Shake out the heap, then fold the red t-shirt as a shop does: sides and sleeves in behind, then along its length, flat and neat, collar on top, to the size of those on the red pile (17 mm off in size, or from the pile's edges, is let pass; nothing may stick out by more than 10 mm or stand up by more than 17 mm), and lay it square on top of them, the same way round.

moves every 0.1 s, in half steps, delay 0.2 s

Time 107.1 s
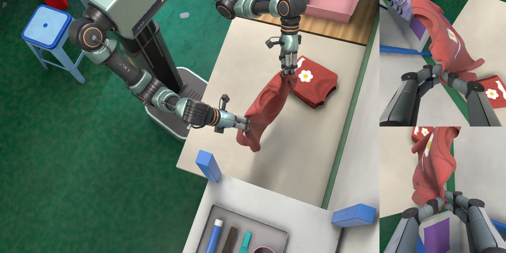C571 R498809343562578504575441471000t500496642i512507644m488508645e413812382 L537809392494578438474559576000t500504642i512492645m488494644e490809470

hold
hold
hold
hold
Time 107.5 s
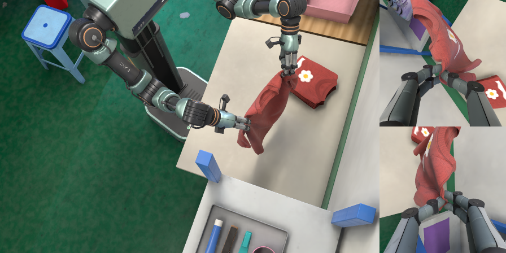C571 R498809343562578504575441471000t500496642i512507644m488508645e413812382 L537809392494578438474559576000t500504642i512492645m488494644e490809470

hold
hold
hold
hold
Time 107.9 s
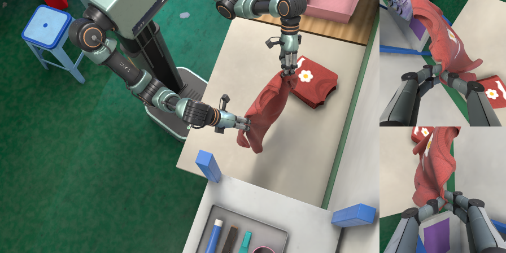C571 R498809343562578504576441471000t500496642i512507644m488508645e413812382 L537809392494578438474559576000t500504642i512492645m488494644e490809470

hold
hold
hold
hold
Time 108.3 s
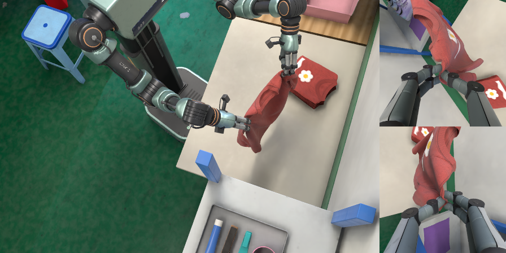C571 R498809343562578504575441471000t500496642i512507644m488508645e413812382 L537809392494578438474559576000t500504642i512492645m488494644e490809470

hold
hold
hold
hold
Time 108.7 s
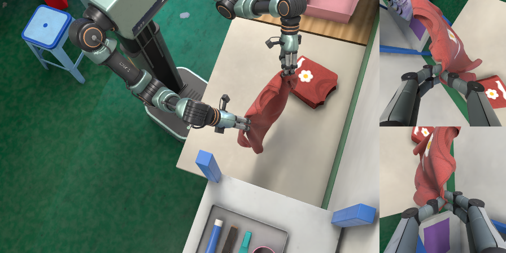C571 R498809343562578504575441471000t500496642i512507644m488508645e413812382 L537809392494578438474559576000t500504642i512492645m488494644e490809470

hold
hold
hold
hold
hold
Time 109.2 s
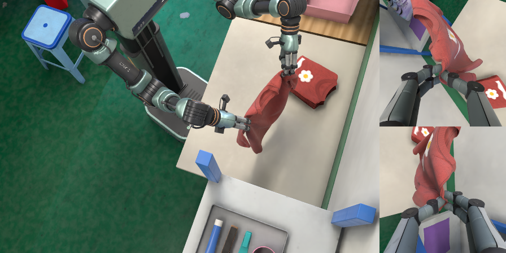C571 R498809343562578504575441471000t500496642i512507644m488508645e413812382 L537809392494578438474559576000t500504642i512492645m488494644e490809470

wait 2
R506498499 L506498499
R519498497500500498500 L519498495500498498500
R538500492503498496500 L538500492499496496500
R555502487503498494500 L555502489497496495500
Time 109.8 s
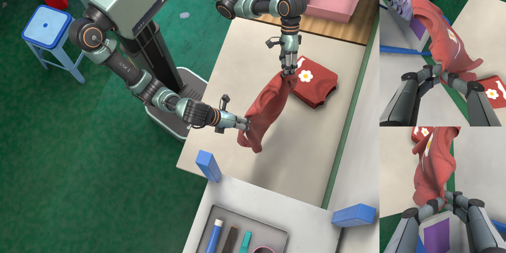C571 R498809343562578504575441471000t500496642i512507644m488508645e413811382 L538809392494578438474559576000t500504642i512492645m488494644e490808470

R565504484501496494500 L563506486497494495500
R570508483501496494500 L567506485497492493500
R563510484503496492500 L563510484497492491500
R555514485503496492500 L557514487497492491500
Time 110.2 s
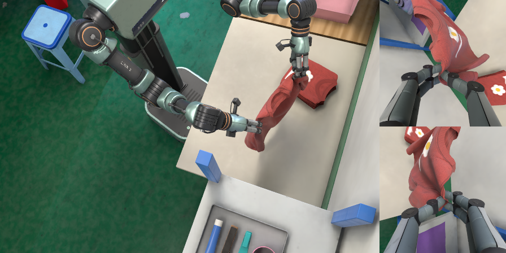C571 R509810340565576506574439472000t500496642i512507644m488508645e418807380 L549810389498577436473561575000t500504642i512492645m488494644e496804469

R545516487501498492500 L546516489497492493500
R538516492501498492500 L536516492497492493500
R529518495501496492500 L527518496497492491500
R519522497503496492500 L516520499497492491500
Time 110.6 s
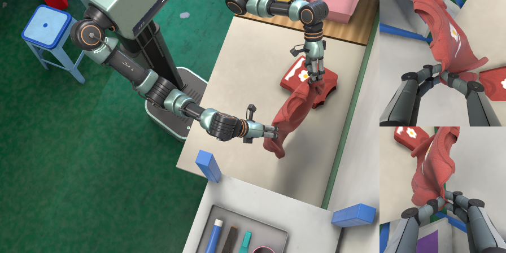C571 R523813337568573509572437472000t500496642i512507644m488508645e424800376 L562813385505576435472564572000t500505642i512492645m488494644e500799468

R506524499 L508524499
R498526500501498496500 L500528502498496498500
R493534503 L493532505498498498500
R491540507 L491538507
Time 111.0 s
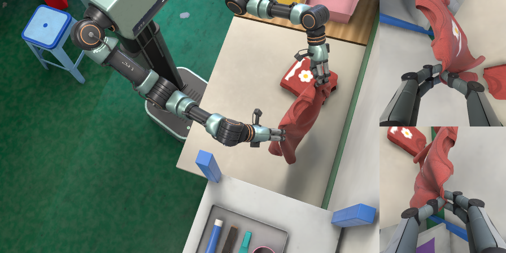C571 R528818336571570513570434473000t500496642i512507644m488508645e425799375 L567818384512574434471566569000t500505642i512492645m488494644e499800468

R488542510 L489542508
R486540510 L487542508
R481538507498504500500 L481538507500502502500
R473534506496506501500 L472532508497504504500
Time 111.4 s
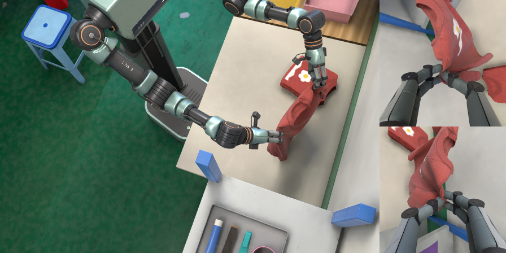C571 R527827336571569513569433473000t500496642i512507644m488508645e422802376 L566827385513574434471567569000t500505642i512492645m488494644e496804471

R460530510498506502500 L460530508497504504500
R450528510498506502500 L450530510497506506500
R442530511496506501500 L442528511497506506500
R442528511496506501500 L442528511497504506500
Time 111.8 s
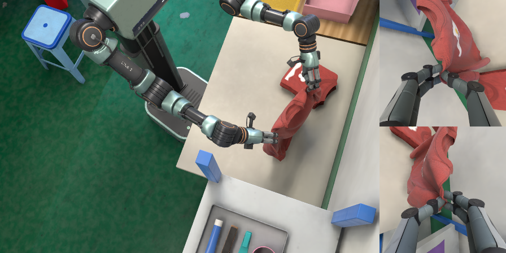C571 R522835338571570510569433472000t500496642i512507644m488508645e417808380 L561835386510573433471567569000t500505642i512492645m488494644e492809473

R441530513496506501500 L443530511499504506500
R447532514496506501500 L447532512499504504500
R453532515 L453532513498502502500
R455532515498504502500 L455532515498500502500
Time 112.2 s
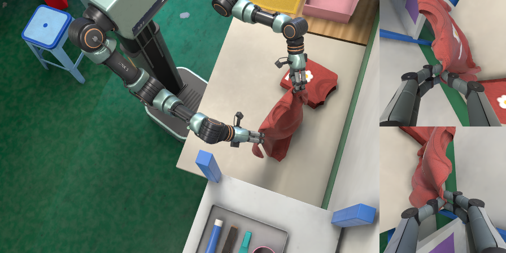C571 R509842340571571504568433471000t500496642i512507644m488508645e407816386 L549842389505573431471567569000t500505642i512492645m488494644e485815478

R455532515496506501500 L455532517499498504500
R455532517496506501500 L455532517
R454534519496506501500 L455534517
R456534519496504501500 L457534517498498502500
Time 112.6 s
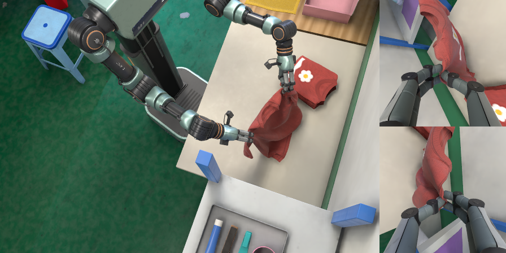C571 R500849343570571500568433470000t500496642i512507644m488508645e398822393 L539849392503572431470567568000t500504642i512492645m488494644e476820482

R458534520498504502500 L458534520
R461532518498506502500 L458534520
R463532518498506502500 L463530518500498502500
R469528519496504501500 L467526517
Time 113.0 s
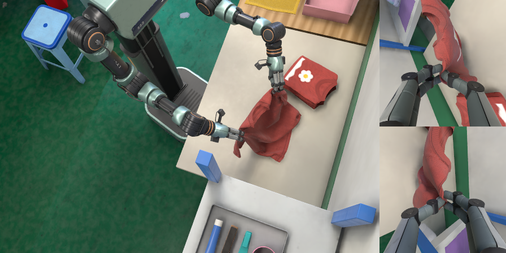C571 R491856347569572495568433469000t500496642i512507644m488507645e389825400 L530856395503571430468567567000t500504642i512492645m488494644e467824486

R477518515 L478518513
R487510508 L487512508
R493504503 L493504505
R498500500500502500500
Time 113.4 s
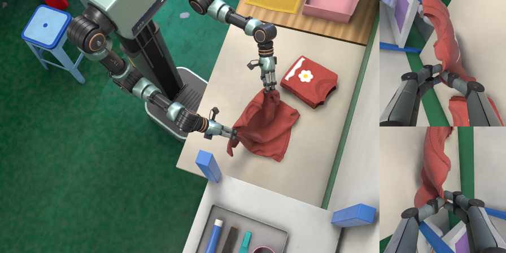C571 R484863350568572492567433469000t500496642i512507644m488507645e383827406 L524862399503571430467567566000t500504642i512492645m488494644e460826490

R498498500
R498498502500500500500
hold
hold
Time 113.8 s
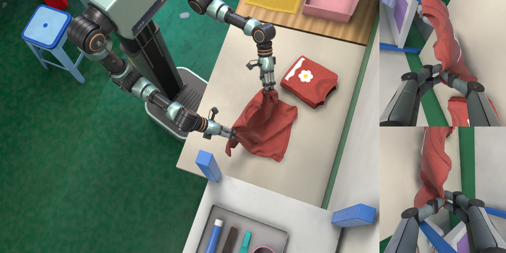C571 R484863350568573491567433468000t500496642i512507644m488507645e382827406 L523863399503571430467567567000t500504642i512492645m488494644e459826491

R500498500 L500500500
R502500498 L502502498
R505502497 L505502497
hold
hold
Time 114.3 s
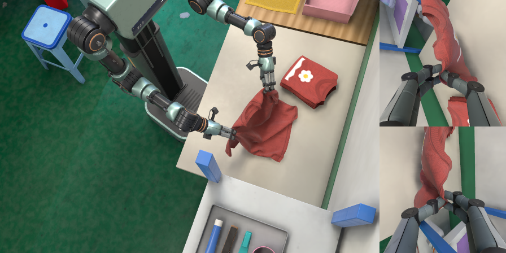C571 R484864350568573491567433468000t500496642i512507644m488507645e383827406 L523864399503571430467567567000t500504642i512492645m488494644e460826490

hold
hold
hold
hold
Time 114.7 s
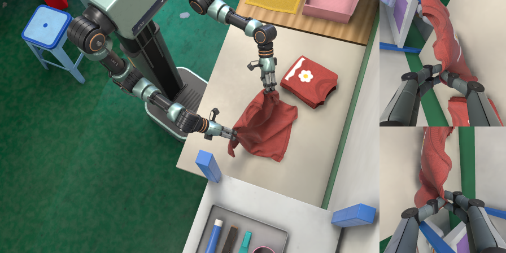C571 R485864350568573491567433468000t500496642i512507644m488507645e383827405 L524864398503571430467567567000t500504642i512492645m488494644e460826490

hold
hold
hold
hold
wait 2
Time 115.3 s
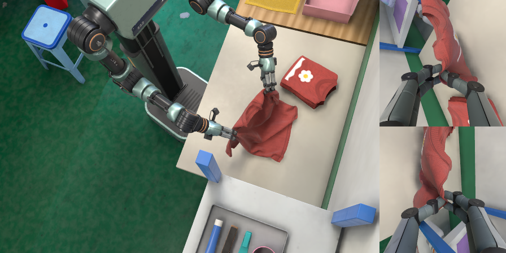C571 R484864350568573491567433468000t500496642i512507644m488507645e383827405 L524864399503571430467567567000t500504642i512492645m488494644e460826490

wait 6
R493502505 L493502505
R487508508 L489508508
R477516517498502500500 L477518515
R468524521 L468524521498498502500
R459534530498502500500 L459532528
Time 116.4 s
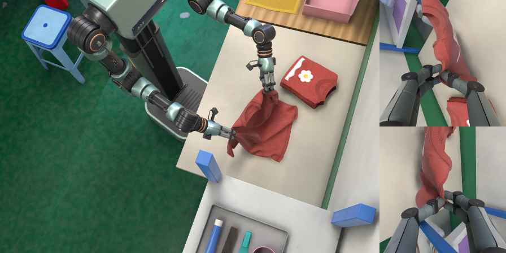C571 R483865351568573491567433468000t500496642i512507644m488507645e382827406 L522865399503571430467567567000t500504642i512492645m488494644e459826491

R454536531498504500500 L454538531498498502500
R454540533 L452540531
R456540531500502502500 L454540531500498502500
R457540529500504502500 L457540529500498502500
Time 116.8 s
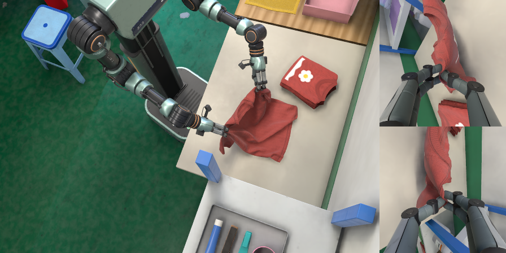C571 R474873357568573489566433468000t500496642i512507644m488507645e374827413 L514873405503570429465567565000t500504642i512492645m488494644e452827496

R457542529498504500500 L457542529498498502500
R456540531498502500500 L457540529498498502500
R454540533498502500500 L454542531500498502500
R454542533498504500500 L454542533500498502500
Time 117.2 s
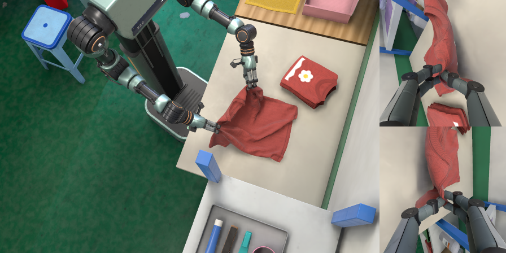C571 R465882363567573487566433467000t500496642i512507644m488507645e367826420 L505882412503570429463567564000t500504642i512492645m488494644e443827502

R454544533 L454544533498496502500
R456544533500502500500 L456544533498496502500
R454546533500502500500 L454544533
R456544531500504500500 L456544531500496502500
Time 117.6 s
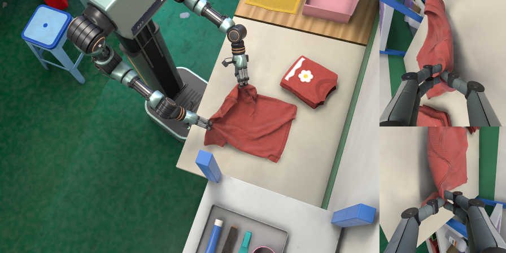C571 R456892370567573485566433466000t500496642i512507644m488507645e359824427 L495892419504569428460567562000t500504642i512492645m488494644e436826508

R459542530 L459542530
R463538526 L463540526500496502500
R468536523500502500500 L468536523
R472534522 L470532521500498500500
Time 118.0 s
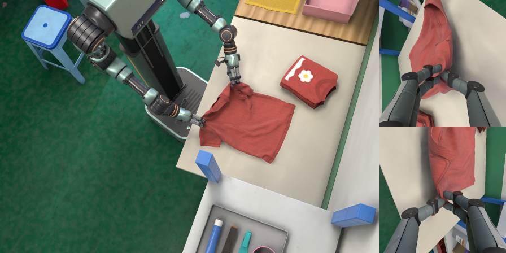C571 R447901377567573483565433465000t500496642i512507644m488507645e354822431 L486901425505569428458567561000t500504642i512492645m488494644e430825512

R474530520 L474530520500496500500
R477528518 L477530518
R479526517 L479526517500498500500
R484524514 L484522514500498500500
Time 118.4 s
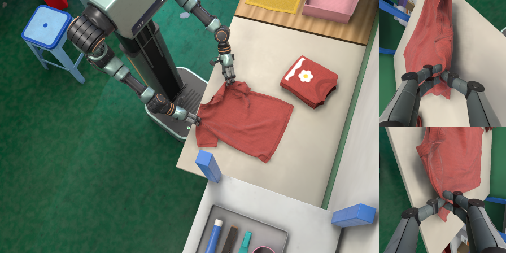C571 R441908381566573483564433464000t500496642i512507644m488507645e352821432 L481909430506569428456567560000t500504642i512492645m488494644e427823514

R488518510 L488516510
R493510505 L493512507500498500500
R495506503 L497506504
L498502502
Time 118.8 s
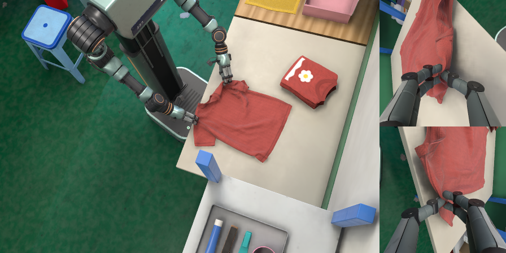C571 R438913384566573483564433464000t500496642i512507644m488507645e351821433 L477913432507569428455567560000t500504642i512492645m488494644e426823514

hold
hold
hold
hold
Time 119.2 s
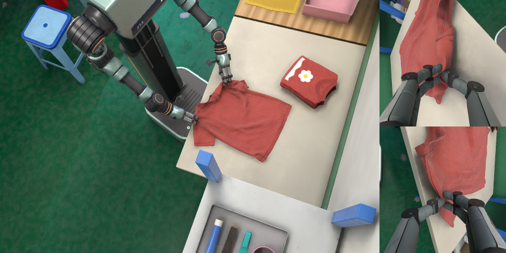C571 R438914384566573483565433464000t500496642i512508644m488507645e351821432 L477914433508569428455567559000t500504642i512492645m488494644e426823514

R500500500 L500500498
hold
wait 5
R505492497 L505492497
R511484492 L511484492
